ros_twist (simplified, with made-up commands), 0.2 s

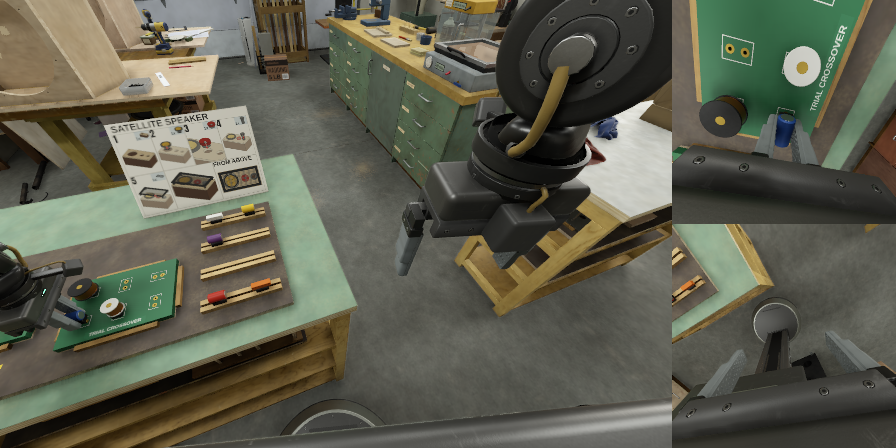R 276 -154 344, 0 0 -100, 0 -100 0, 110. L 372 534 55, 1 0 -100, -96 -27 -1, 20. Base. Camera 127 -7 584, 66 -5 -75, -8 -100 0

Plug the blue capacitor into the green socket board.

right_twist: {linear: {x: 0.000, y: 0.000, z: 0.000}, angular: {x: 0.00, y: 0.00, z: 0.00}}
right_gripper: {position: 0.110}
left_twist: {linear: {x: 0.000, y: -0.001, z: -0.046}, angular: {x: 0.00, y: 0.00, z: 0.00}}
left_gripper: {position: 0.000}
cmd_vel: {linear: {x: 0.000, y: 0.000}, angular: {z: 0.00}}
